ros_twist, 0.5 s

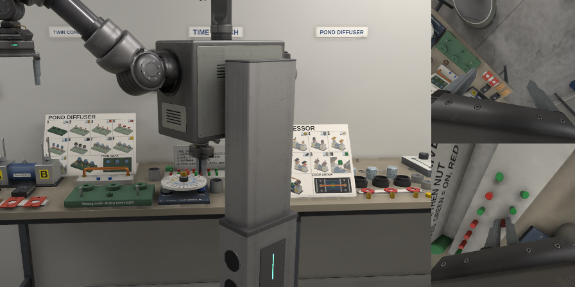R 497 -271 35, 0 0 -100, -99 -16 0, 12. L 417 477 480, 0 0 -100, 0 100 0, 110. Base. Camera -899 822 587, 74 -63 -23, -64 -77 0

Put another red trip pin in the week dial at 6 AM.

right_twist: {linear: {x: -0.003, y: 0.003, z: 0.035}, angular: {x: -0.01, y: 0.01, z: 0.00}}
right_gripper: {position: 0.000}
left_twist: {linear: {x: 0.000, y: 0.000, z: 0.000}, angular: {x: 0.00, y: 0.00, z: 0.00}}
left_gripper: {position: 0.110}
cmd_vel: {linear: {x: 0.000, y: 0.000}, angular: {z: 0.000}}
